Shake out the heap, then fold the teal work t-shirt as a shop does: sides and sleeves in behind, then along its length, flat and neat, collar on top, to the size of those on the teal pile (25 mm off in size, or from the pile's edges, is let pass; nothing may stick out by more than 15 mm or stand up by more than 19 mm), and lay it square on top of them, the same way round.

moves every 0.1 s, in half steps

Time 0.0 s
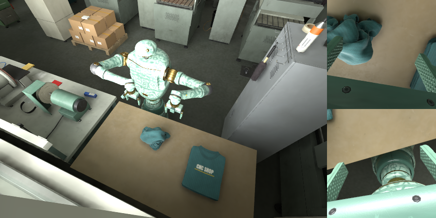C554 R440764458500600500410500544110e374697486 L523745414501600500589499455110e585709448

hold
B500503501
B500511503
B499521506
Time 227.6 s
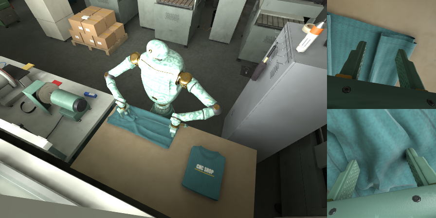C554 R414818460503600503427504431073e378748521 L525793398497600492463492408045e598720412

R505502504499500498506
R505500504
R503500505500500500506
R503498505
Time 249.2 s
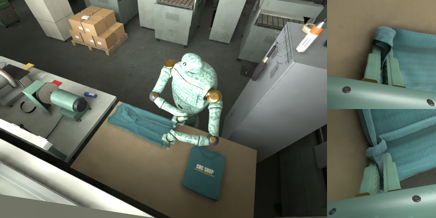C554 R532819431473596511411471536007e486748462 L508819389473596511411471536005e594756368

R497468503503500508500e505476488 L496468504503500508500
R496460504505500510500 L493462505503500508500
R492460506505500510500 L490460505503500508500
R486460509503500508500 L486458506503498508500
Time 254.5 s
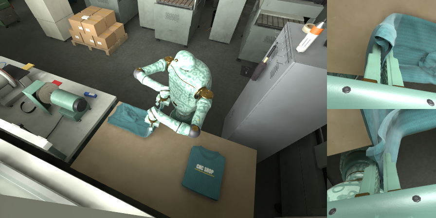C554 R502766445490599504408489537007e454714493 L482771401490599504408489536005e553724368

R540500469500490500500 L556498463498490499500 B505489477
R540498471498490499500e530508465 L554498464498492499500 B505489477
R539498470498492499500e531510465 L554500463500492500500 B505489477
R538500471500492500500e533506464 L552500463501492498500 B504490478
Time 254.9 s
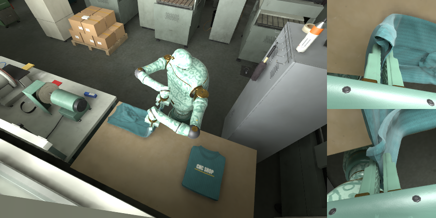C554 R502766445490599504408490537007e456715495 L482771401490599504408489537005e553723367

R537500471500492500500e530504467 L552498465499492497500 B504490479
R535498474498492499500e527504471 L550498468498492499500 B504491480
R531498476498492499500e525506475 L543500471500492500500 B504491481
R527500478500492500500 L539500473501492498500 B504492483
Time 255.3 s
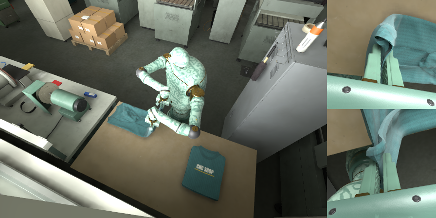C554 R502766445491599504408490537007e458715497 L482771401490599504408489537005e553723367

R526500479500494500500 L536498476499494497500 B503493485
R524498483500494500500 L533498478498496499500 B503494487
R519498487 L527498484500496500500 B502495489
R515500487498496499500 L519500487500496500500 B502496491
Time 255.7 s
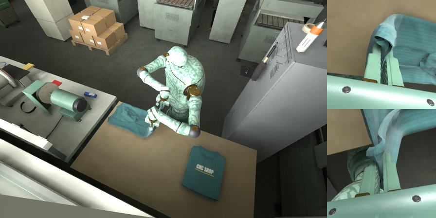C554 R502766445491599505408490537007e460715498 L482771401490599504408490537005e553723367

R512500492 L515500491 B502497493
R509500495 L509500493500498500500 B501498495
L506498496
hold
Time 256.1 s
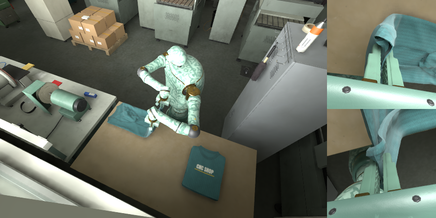C554 R502766445491600504408490537007e461716499 L482771401490599504408490537005e553723368

hold
hold
hold
hold
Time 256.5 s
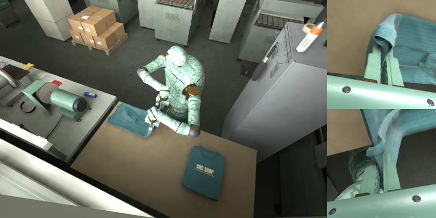C554 R502766445491600504408490537007e461716499 L482771401490599504408490537005e553723368

B501499500
B504495500
B508491500
B513488499
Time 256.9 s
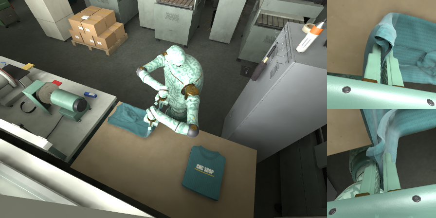C554 R500766447491600504408490537007e458716500 L480771402490599504408489537005e551723369

B516484499
B519480500
B521478500
B523476499
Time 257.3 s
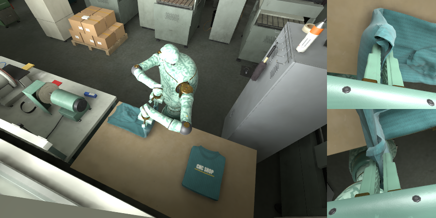C554 R488766452491600504408490537007e448716505 L467771408490599504408489537005e540723373

B525474499
B526473499
B527472499
B527473500
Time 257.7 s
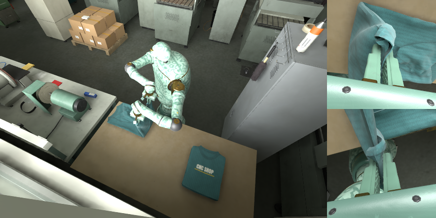C554 R474766458491600504408490537007e432716512 L453771413490599504408489537005e524723380

B525474500
B524475499
B522477499
B519480499
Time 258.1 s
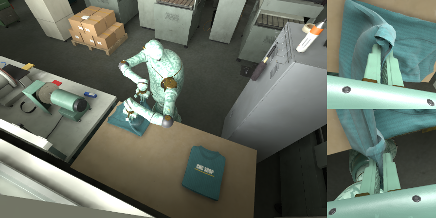C554 R458766464491600504408490538007e419716518 L438771420490599504408490537005e510723386

B516483499
B513487500
B509491500
B505495500
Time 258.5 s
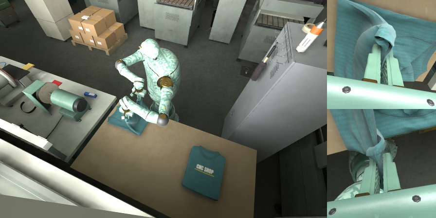C554 R452766467491600504408490538007e411716521 L431771423490599504408490537005e502723389

hold
hold
hold
hold
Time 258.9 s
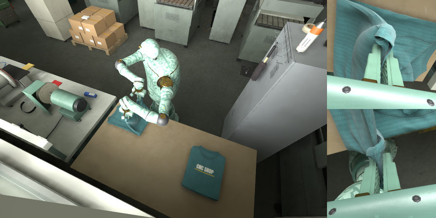C554 R452766467491600504408490538007e410716521 L431771423490599504408489537005e502723389

hold
hold
hold
hold
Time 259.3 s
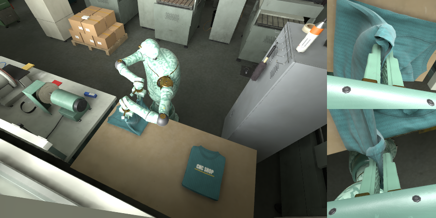C554 R452766467491600504408490538007e410716521 L431771423490599504408489537005e502723389

R497502503499500497500 L497500503499500497500
R491506505498500495500 L494504504498500495500
R481512509497500492500 L486510507497500492500
R473516513496500490500 L478514511496500490500
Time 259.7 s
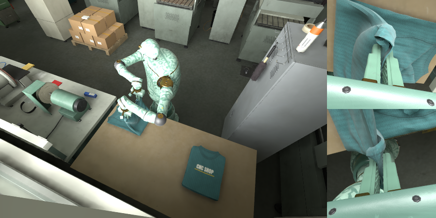C554 R450767468495600502408494538007e407719524 L429772424494600503408493537005e498723390

R468522515495500487500 L473518513495500487500
R465526516493500484500 L470522514493500484500
R463528517493500484500 L470524514492500484500
R465528518493500484500 L470524514492500484500
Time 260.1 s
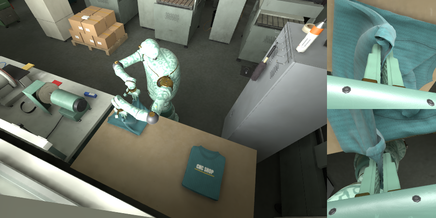C554 R441774472507600497408508538007e400729533 L422777427507600497408508537005e485724393

R467530517493500484500e481564546 L473526513493500484500
R468532515493500484500e485564546 L475528513493500484500
R469534513493500484500 L473530513493500484500
R469534513493500486500 L473530513495500487500
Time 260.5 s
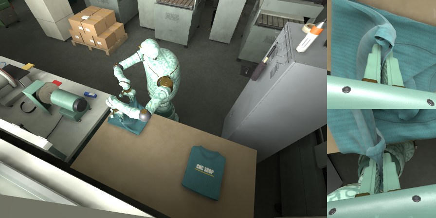C554 R433781475520598492409521537007e396742543 L416784429519598492409521536005e472725399

R470536514495500487500 L475532513495500487500
R473536513495500487500 L475532513493502486500
R473538513495500487500 L473534513493502486500
R472540515493500486500 L473536513495500487500
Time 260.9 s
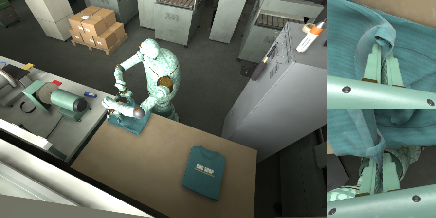C554 R427789477530595488412532535007e396753552 L410792432530595488412532536005e460728406

R473540513493500486500 L478536512495500487500
R476540512495500487500 L480536511495500487500
R478540512495500487500e517542527 L481536509495500487500
R478542512495500487500 L481538509495500487500
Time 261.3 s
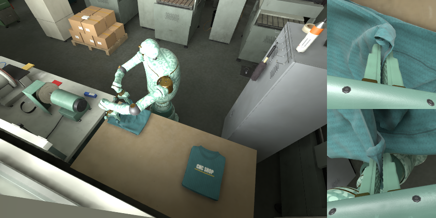C554 R421798480540590484416543534007e398762559 L405800434540590484416543534005e451733416

R478542511495500487500 L481538509495500487500
R479542509495500487500 L483540510493500486500
R481538509496502490500 L486536507494502489500
R485534509495502491500 L489532506495502491500
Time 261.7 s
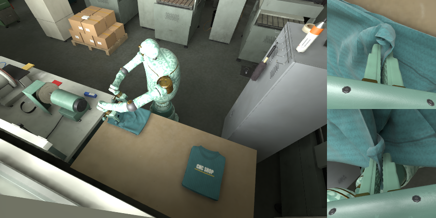C554 R417807482548586481421552532007e402768563 L401808436548585481421552532005e443739429

R491524505496500494500 L493522506496500494500
R495512502497500497500 L497512503498500495500
L500506500
R502500501500500500500
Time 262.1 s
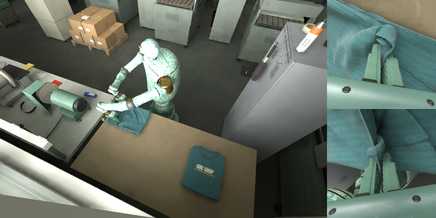C554 R416810482550584479422554531007e403770565 L400811436551584479423555532005e441742436

R502500501
hold
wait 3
R503498497 L503498499 B500500499
R507498494500498500500 L509498493500498500500 B501499497
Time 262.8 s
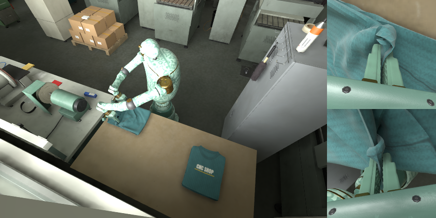C554 R416810482550584479422554532007e403771564 L400811436551584479423555532005e441742436

R511498489500496500500 L516498487500496500500 B503497493
R516500483500496500500 L523500481500496500500 B504496489
R519500480500494500500 L529500477500494500500 B504496486
R525498475500494500500 L537498471500492500500 B504495483
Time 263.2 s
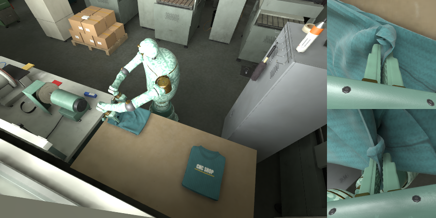C554 R416810482550584480422554531007e403770564 L400811436550584480422554532005e440741430

R530498473500492500500 L542496467500492500500 B505495481
R530500470500492500500 L544498467501492498500 B506494480
R530500468500492500500 L544500464501492498500 B507493479
R531498470500492500500e516504463 L543498466499492497500 B507494479
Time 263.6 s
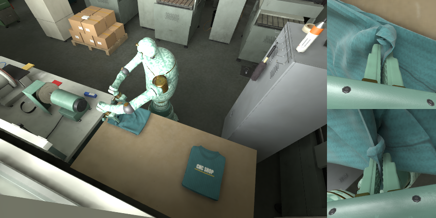C554 R416810482550584480422554531007e404770564 L400811436550584480422554532005e438740424

R530498470500492500500e515504465 L542496467498492499500 B506494479
R529500471500494500500 L541498468500492500500 B505494481
R525498476498494499500 L537498473501492498500 B505495483
R520498480498494499500 L528498478501494498500 B504496486
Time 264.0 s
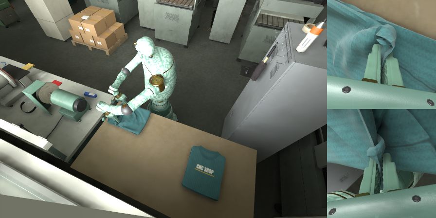C554 R416810482551584479422555532007e405770564 L400811436551584480422555531005e435739420

R516498483500496500500 L523500481500496500500 B503496489
R511498490 L517498488 B502497493
R505498495500498502500 L507498495 B501499496
R502500498
